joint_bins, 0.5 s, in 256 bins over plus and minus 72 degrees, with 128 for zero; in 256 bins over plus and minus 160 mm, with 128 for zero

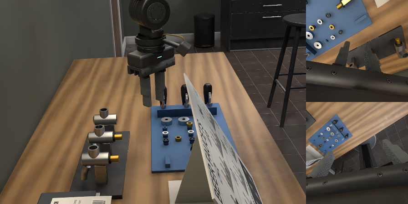R joints 149 -9 -132 96 -29 53 -157, 456 20 511, 0 0 -100, 0 -100 0, 110. L joints 96 65 -123 111 -64 -7 -69, 409 458 168, 0 0 -100, 38 92 0, 33. Torso joints 910. Camera 67 1291 552, 35 -85 -40, -93 -36 -5

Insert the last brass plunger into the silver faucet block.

128 128 128 128 128 129 128 255 119 131 129 142 131 115 102 76 126
